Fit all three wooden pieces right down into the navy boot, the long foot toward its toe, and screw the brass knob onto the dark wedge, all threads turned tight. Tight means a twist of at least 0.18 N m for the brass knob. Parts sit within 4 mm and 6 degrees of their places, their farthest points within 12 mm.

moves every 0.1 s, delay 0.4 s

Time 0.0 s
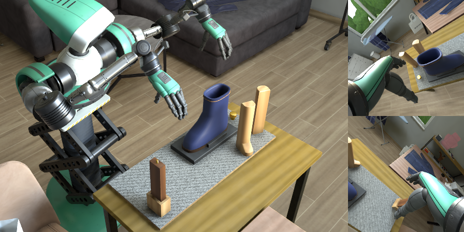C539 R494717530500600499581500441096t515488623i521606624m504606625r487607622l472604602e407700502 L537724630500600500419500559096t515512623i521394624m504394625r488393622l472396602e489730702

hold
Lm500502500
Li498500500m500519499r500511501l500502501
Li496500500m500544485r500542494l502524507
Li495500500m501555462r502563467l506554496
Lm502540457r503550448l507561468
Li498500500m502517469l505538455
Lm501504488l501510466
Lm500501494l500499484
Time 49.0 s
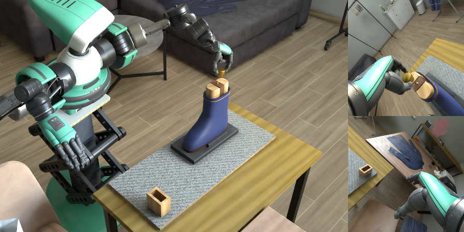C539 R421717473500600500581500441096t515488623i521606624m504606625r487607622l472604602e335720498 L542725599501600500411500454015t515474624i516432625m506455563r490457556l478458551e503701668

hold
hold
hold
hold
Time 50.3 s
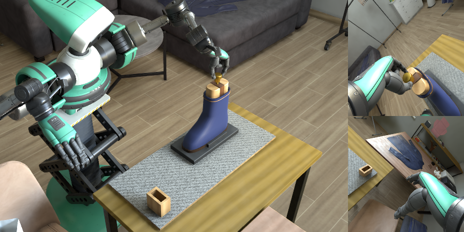C539 R421717473500600500581500441096t515488623i521606624m504606625r487607622l472604602e335720498 L540729598500600500417500445015t516474624i516432625m506455563r490457556l478458551e502696667

L500499500
L500499500
hold
hold
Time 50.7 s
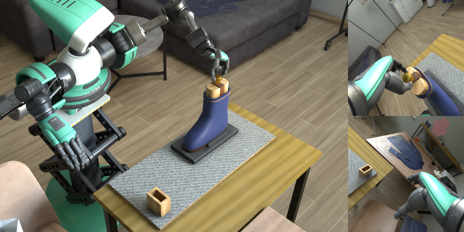C539 R421717473500600500581500441096t515488623i521606624m504606625r487607622l472604602e335720498 L540731598500600500417500445015t516474624i516433625m506455563r490457556l478458551e501695667

hold
hold
Lt501490498i501510498
Lt500497499i500503499m500500501r500500501l500500501
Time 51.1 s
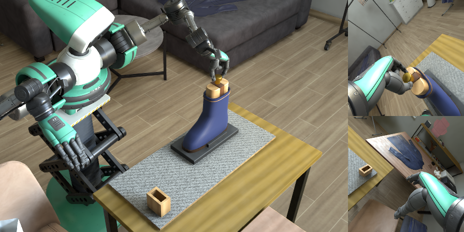C539 R421717473500600500581500441096t515488623i521606624m504606625r487607622l472604602e335720498 L540731597500600500417500445015t516474624i516433625m506455563r490457556l478458551e501694667

Lt500504500i500496500m500500502r500501502l500501502
Lt500504500i500496500m500500503r500501503
Lt501503500i499497500m500500503l501501502
Lr500500502
Lt502501500i498499500m500500502l501500501
Lt501499500i499501500r500500501l500500501
Lt501494499i500505499m500500502r500500501l500500501
Lt500489499i501511499r500500501
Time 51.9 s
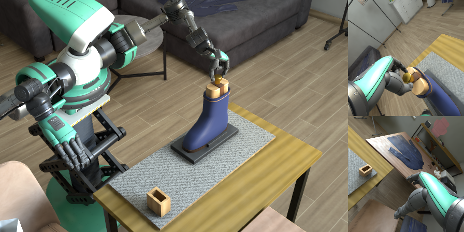C539 R421717473500600500581500441096t515488623i521606624m504606625r487607622l472604602e335720498 L540731597500600500417500445021t516479624i515428625m506455566r490459559l478459553e501694667

Lt500487498i502513498r500500501
Lt497489498l501500501
Li503511498
Lt495489498i504512498m500500501r500500501
Lt495488498i506512497
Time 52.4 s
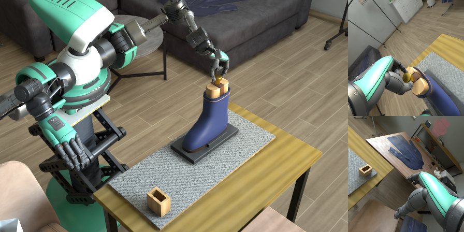C539 R421717473500600500581500441096t515488623i521606624m504606625r487607622l472604602e335720498 L540731597500600500417500445016t518475624i515431625m507456568r490459561l478459555e501694667

Lt494487498i506513497
Lt494485498i505513497
Lt496484498i504514497
Lt498484498i502514497
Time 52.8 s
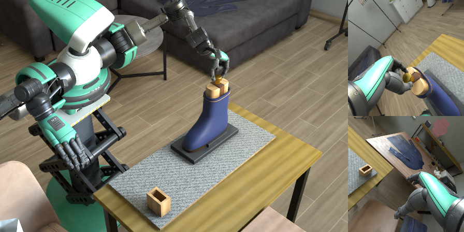C539 R421717473500600500581500441096t515488623i521606624m504606625r487607622l472604602e335720498 L540731597500600500417500445015t515475624i518432626m506456569r490459562l479459556e501694667

Lt500485498i500514497
Lt496498500i503502500
Lt496501500i504499500
Lt497503500i503497500
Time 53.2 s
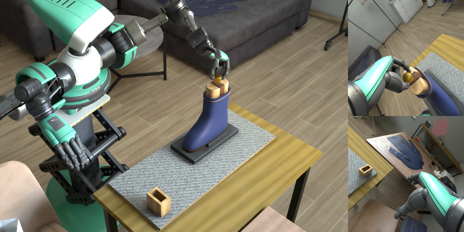C539 R421717473500600500581500441096t515488623i521606624m504606625r487607622l472604602e335720498 L540731597500600500417500445009t504471624i528436626m507456569r490459562l479459556e501694667

Lt502505500i498494500
Lt511508500i490492500
Lt517508500i483492500
Lt517506500i484495500
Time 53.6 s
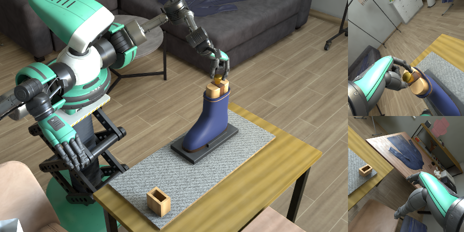C539 R421717473500600500581500441096t515488623i521606624m504606625r487607622l472604602e335720498 L540731597500600500417500445007t498469624i534438626m507456569r490459562l479459556e501694667

Lt511499499i491502499
Lt504492498i497509498
Lt501487498i501513498
Lt498489498i502512498
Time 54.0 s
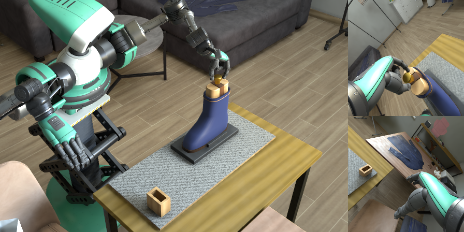C539 R421717473500600500581500441096t515488623i521606624m504606625r487607622l472604602e335720498 L540731598500600500417500445020t511477625i521429626m507456569r490459562l479459556e501694667

Lt497489498
Lt496489498i503511497
Lt495488498i505511497
Lt494487498i506512497
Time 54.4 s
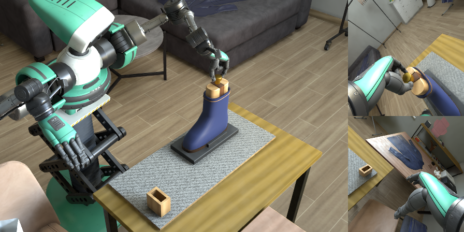C539 R421717473500600500581500441096t515488623i521606624m504606625r487607622l472604602e335720498 L540731597500600500417500445016t518475624i515432625m507456569r490459562l479459556e501694667

Lt494486498i506513497
Lt495485498i504514497
Lt497484498i503514497
Lt499485498i500514497
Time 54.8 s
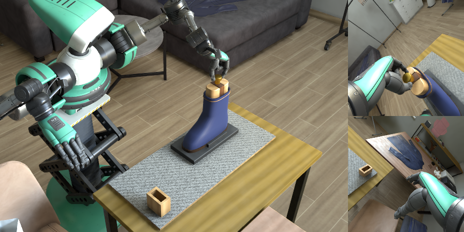C539 R421717473500600500581500441096t515488623i521606624m504606625r487607622l472604602e335720498 L540731597500600500417500445015t513475624i519433625m507456569r490459562l479459556e501694667

Lt496496500i503503500
Lt496500500i504500500
Lt496501500i504498500
Lt500503500i501496500
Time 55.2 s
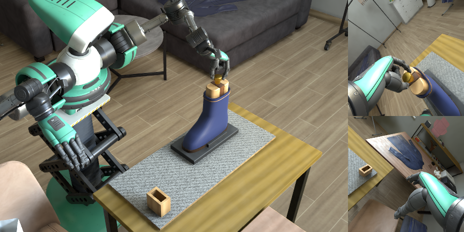C539 R421717473500600500581500441096t515488623i521606624m504606625r487607622l472604602e335720498 L540731597500600500417500445008t502470624i529437625m507456569r490459562l479459556e501694667

Lt507507500i493492500
Lt515509500i485491500
Lt518507500i483494500
Lt514502499i488499499
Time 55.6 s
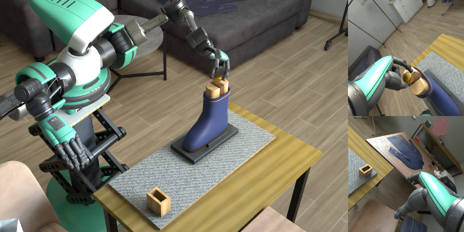C539 R421717473500600500581500441096t515488623i521606624m504606625r487607622l472604602e335720498 L540731597500600500417500445008t497470624i534437626m507456569r490459562l479459556e501694667

Lt507495499i495506499
Lt502489498i500512498
Lt500487498i501513498
Lt497489498i502511498
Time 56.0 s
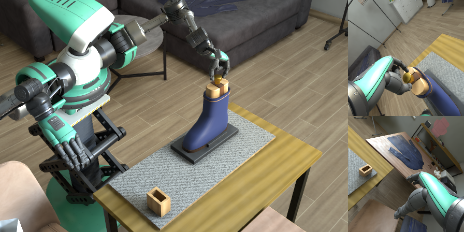C539 R421717473500600500581500441096t515488623i521606624m504606625r487607622l472604602e335720498 L540731597500600500417500445021t514478625i518428626m507456569r490459562l479459556e501694667

Lt496489498i503511498
Lt495489497i504511497
Lt494488498i505512497
Lt494487498i506513497
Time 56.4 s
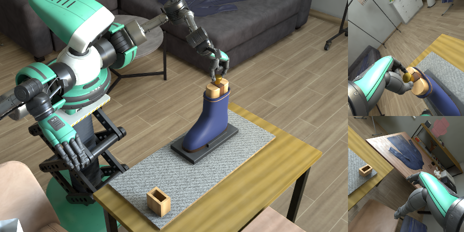C539 R421717473500600500581500441096t515488623i521606624m504606625r487607622l472604602e335720498 L540731597500600500417500445015t518475624i515432625m507456569r490459562l479459556e501694667

Lt495485498i506513497
Lt496484498i504514497
Lt498484498i501514497
Li499513497
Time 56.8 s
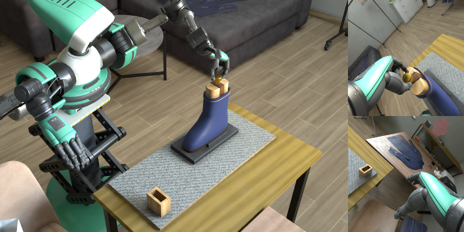C539 R421717473500600500581500441096t515488623i521606624m504606625r487607622l472604602e335720498 L540731597500600500417500445015t511474624i520433625m507456569r490459562l479459556e501694667

Lt496498500i503502500
Lt496501500i504498500
Lt497503500i502497500
Lt504506500i497493500
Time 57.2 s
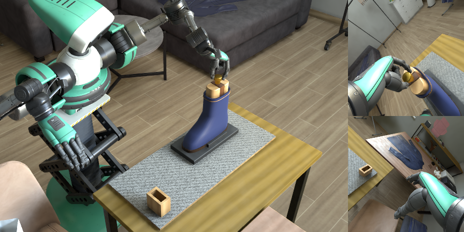C539 R421717473500600500581500441096t515488623i521606624m504606625r487607622l472604602e335720498 L540731597500600500417500445007t501469624i530438625m507456569r490459562l479459556e501694667

Lt512509500i488492500
L499500500t518508500i483493500
Lt515504500i485497500
Lt509498499i492503499
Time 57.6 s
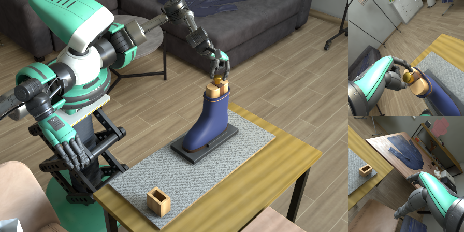C539 R421717473500600500581500441096t515488623i521606624m504606625r487607622l472604602e335720498 L540731597500600500417500445009t497470624i534436625m507456569r490459562l479459556e501694667

Lt503491498i498509498
Lt501487498i501513498
Lt498489498i502512498
Lt497490498i503512498
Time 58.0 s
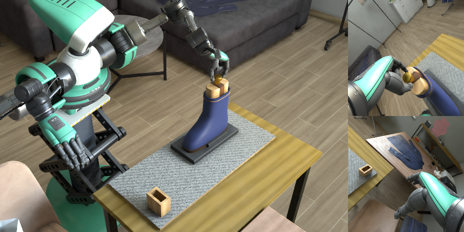C539 R421717473500600500581500441096t515488623i521606624m504606625r487607622l472604602e335720498 L540731597500600500417500445020t516478625i516429626m507456569r490459562l479459556e501694667

Lt496489498i504512497
Lt495488498i505512497
Lt495487498i506513497
Lt495486498i506513497
Lt496485498i505514497
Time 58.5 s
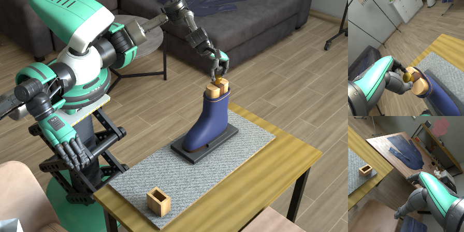C539 R421717473500600500581500441096t515488623i521606624m504606625r487607622l472604602e335720498 L540731597500600500417500445015t516474624i515432625m507456569r490459562l479459556e501694667

Lt497485498i502515497
Lt500485498
Lt496497500i502503500
Lt496500500i504499500
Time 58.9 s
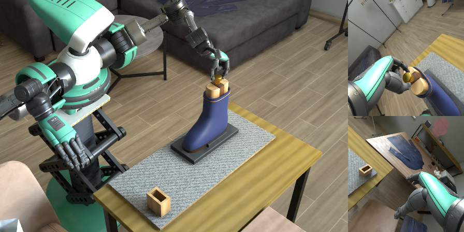C539 R421717473500600500581500441096t515488623i521606624m504606625r487607622l472604602e335720498 L540731597500600500417500445013t508473624i524433626m507456569r490459562l479459556e501694667

Lt496502500
Lt501504500i500495500
Lt509508500i492492500
Lt517509500i485492500
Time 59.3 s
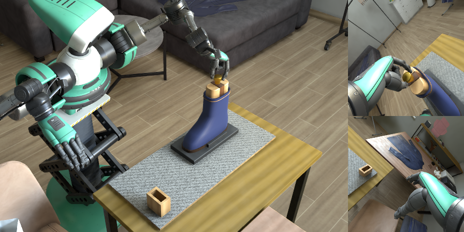C539 R421717473500600500581500441096t515488623i521606624m504606625r487607622l472604602e335720498 L540731597500600500417500445006t500468624i531438626m507456569r490459562l479459556e501694667

Lt518507500i483495500
Lt512500499i489501499
Lt505493499i496507499
Lt501488498i500512498
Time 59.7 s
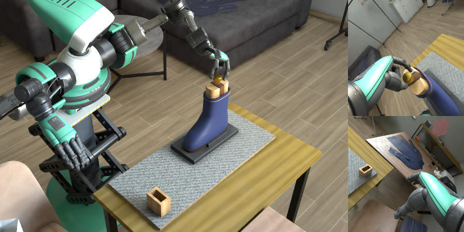C539 R421717473500600500581500441096t515488623i521606624m504606625r487607622l472604602e335720498 L540731597500600500417500445013t501472625i531433626m507456569r490459562l479459556e501694667

Lt498489498i502512498
Lt497490498
Lt496489498i503511497
Lt495489498i504512497
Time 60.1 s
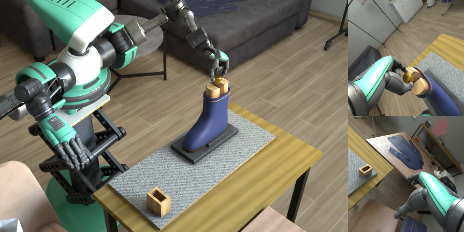C539 R421717473500600500581500441096t515488623i521606624m504606625r487607622l472604602e335720498 L540731597500600500417500445018t518476624i515430625m507456569r490459562l479459556e501694667

Lt494488498i505512497
Lt494486498i506513497
Lt495485498i506514497
Lt497485498i504515497
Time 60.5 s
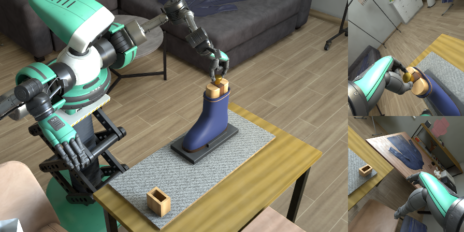C539 R421717473500600500581500441096t515488623i521606624m504606625r487607622l472604602e335720498 L540731597500600500417500445015t516474624i516432626m507456569r490459562l479459556e501694667

Lt499485498i501514497
Lt496496500i503504500
Lt495499500i503501500
Lt495501500i503498500
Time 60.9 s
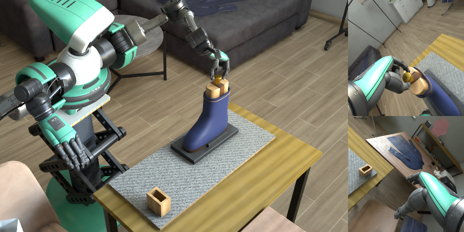C539 R421717473500600500581500441096t515488623i521606624m504606625r487607622l472604602e335720498 L540731597500600500417500445012t507472624i526434626m507456569r490459562l479459556e501694667

Lt498503499i501497499
Lt506507500i495493500
L500500500t514509500i487492500
Lt518508500i483493500
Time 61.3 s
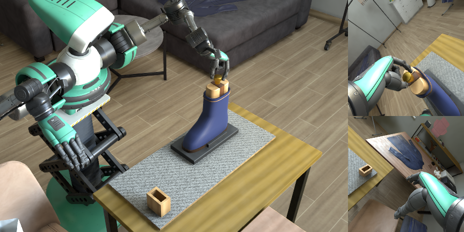C539 R421717473500600500581500441096t515488623i521606624m504606625r487607622l472604602e335720498 L540731597500600500417500445007t500469625i533438626m507456569r490459562l479459556e501694667

Lt514503500i486498500
Lt508496499i494504499
Lt503489498i499511498
Lt501487498i502513498
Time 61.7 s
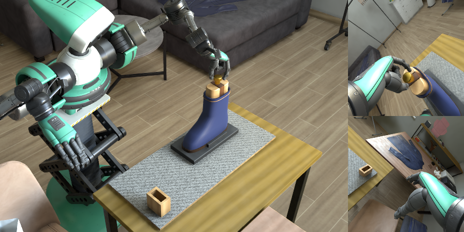C539 R421717473500600500581500441096t515488623i521606624m504606625r487607622l472604602e335720498 L540731597500600500417500445016t504475624i528431626m507456569r490459562l479459556e501694667

Lt498489498
Lt497490498i503511498
Lt496489498i504512497
Lt494488498i505512497
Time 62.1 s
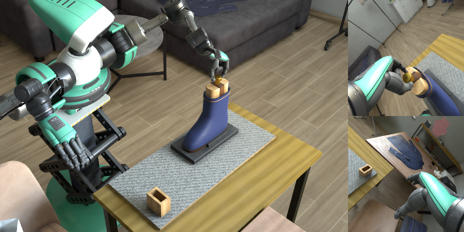C539 R421717473500600500581500441096t515488623i521606624m504606625r487607622l472604602e335720498 L540731597500600500417500445017t518475624i515431625m507456569r490459562l479459556e501694667

Lt494487498i506513497
Lt494486498i505513497
Lt496485498i504514497
Lt498485498i501514497
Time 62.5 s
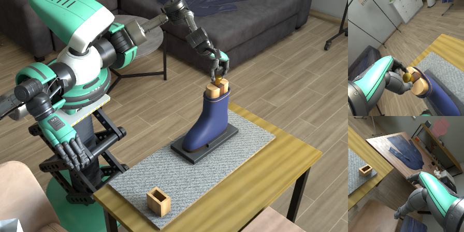C539 R421717473500600500581500441096t515488623i521606624m504606625r487607622l472604602e335720498 L540731597500600500417500445015t515475624i518432626m507456569r490459562l479459556e501694667

Lt500485498i499514497
Lt496497500i503502500
Lt495501500i504499500
Lt497502500i503498500
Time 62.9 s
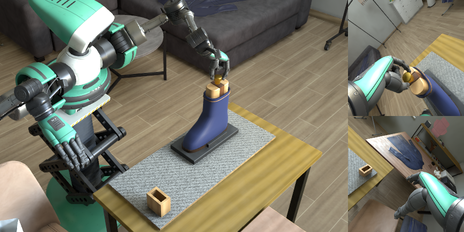C539 R421717473500600500581500441096t515488623i521606624m504606625r487607622l472604602e335720498 L540731597500600500417500445009t504471624i529436626m507456569r490459562l479459556e501694667

Lt502505500i498494500
Lt511508500i490492500
Lt517509500i483492500
Lt517506500i484495500
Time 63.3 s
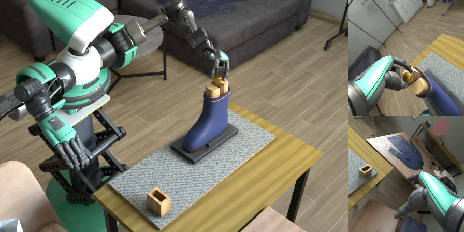C539 R421717473500600500581500441096t515488623i521606624m504606625r487607622l472604602e335720498 L540731597500600500417500445007t498469624i533438626m507456569r490459562l479459556e501694667

Lt510499499i491502499
Lt504492498i497509498
Lt501487498i501513498
Lt498489498i502512498
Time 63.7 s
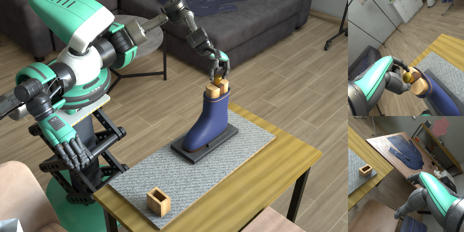C539 R421717473500600500581500441096t515488623i521606624m504606625r487607622l472604602e335720498 L540731597500600500417500445020t511477625i521429626m507456569r490459562l479459556e501694667

hold
Lt496489498i503512497
Lt495489498i505512497
Lt494488498i506513497
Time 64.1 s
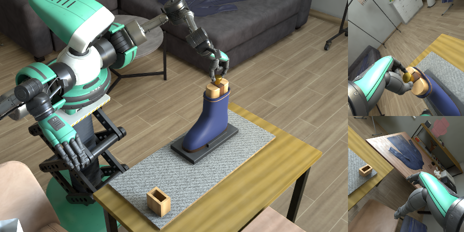C539 R421717473500600500581500441096t515488623i521606624m504606625r487607622l472604602e335720498 L540731597500600500417500445016t517475624i515432625m507456569r490459562l479459556e501694667

Lt494486498i506513497
Lt495485498i505514497
Lt497485498i503515497
Lt499485498
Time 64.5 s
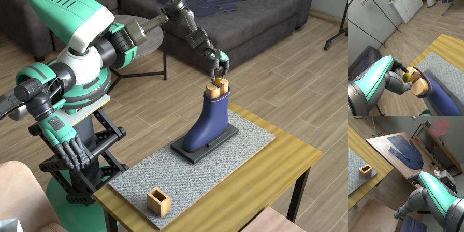C539 R421717473500600500581500441096t515488623i521606624m504606625r487607622l472604602e335720498 L540731597500600500417500445015t513474624i519432626m507456569r490459562l479459556e501694667

Lt496496500i503504500
Lt496499500i504500500
Lt496501500i504498500
Lt499503500i500496500
